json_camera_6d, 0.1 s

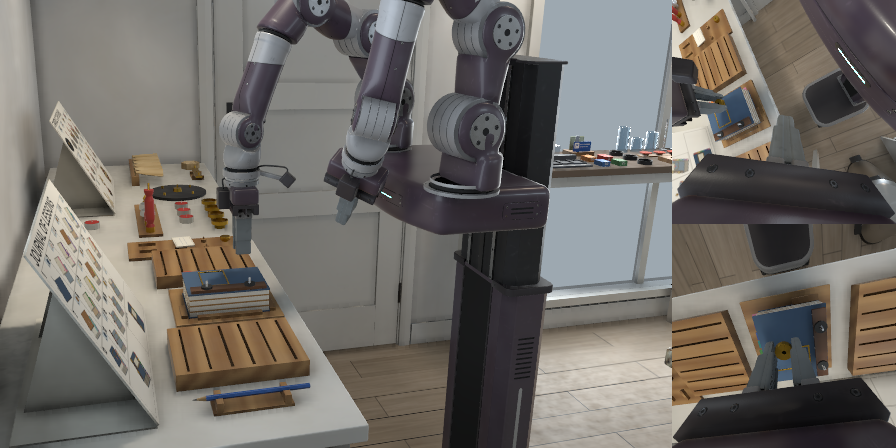R -182 41 1401, -4 95 30, 29 29 -91, 22. L 15 -17 1302, -21 67 71, 88 44 -16, 0. Base. Camera 1426, 3 -96 -28
{"right": {"position": [-0.182, 0.041, 1.401], "rotation": [0.957, -0.052, 0.287, 0.289, 0.293, -0.911], "gripper": 0.022}, "left": {"position": [0.015, -0.017, 1.302], "rotation": [0.423, -0.594, 0.685, 0.882, 0.444, -0.160], "gripper": 0.000}, "base": [0.000, 0.000, 0.000]}

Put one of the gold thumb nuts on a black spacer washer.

{"right": {"position": [-0.172, 0.055, 1.361], "rotation": [0.957, -0.052, 0.286, 0.289, 0.281, -0.915], "gripper": 0.008}, "left": {"position": [0.015, -0.017, 1.301], "rotation": [0.424, -0.594, 0.684, 0.881, 0.446, -0.159], "gripper": 0.000}, "base": [0.000, 0.000, 0.000]}
